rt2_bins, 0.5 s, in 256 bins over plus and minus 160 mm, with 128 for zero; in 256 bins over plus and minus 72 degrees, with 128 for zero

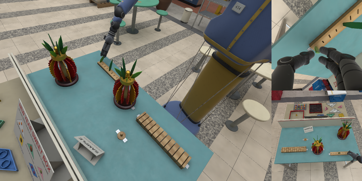R 801 -565 87, 48 23 -85, 34 84 42, 11, tips 0 -18 177, 15 16 178, -15 16 178. Base. Camera 1063 436 813, -37 -54 -76, -90 43 13

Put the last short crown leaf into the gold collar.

0 131 129 123 128 128 128 235 128 128 128 128 128 128 128 128 128 128 128 128
